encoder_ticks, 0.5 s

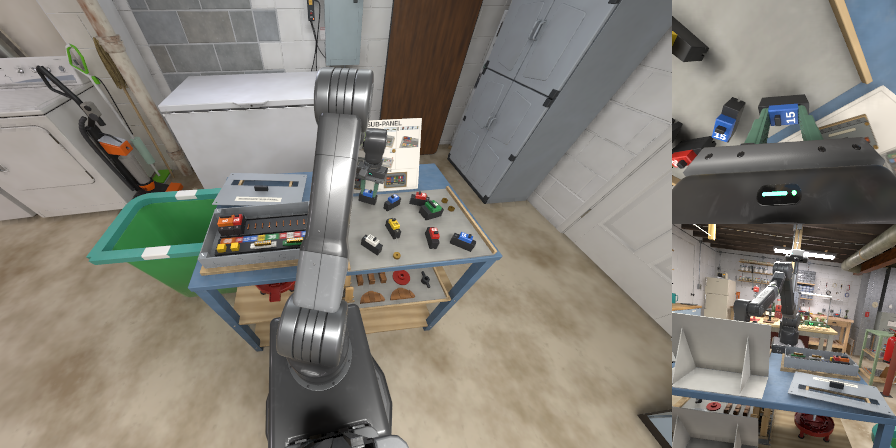R joints 21 51 68 0 61 13, 593 -278 73, 0 0 -100, 56 83 0, 39. Torso joints 457. Camera -89 -16 667, 66 -12 -74, -18 -98 0
2291,2631,2817,2050,2742,2192,39,457

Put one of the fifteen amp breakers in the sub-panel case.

2288,2557,2769,2050,2865,2195,0,457
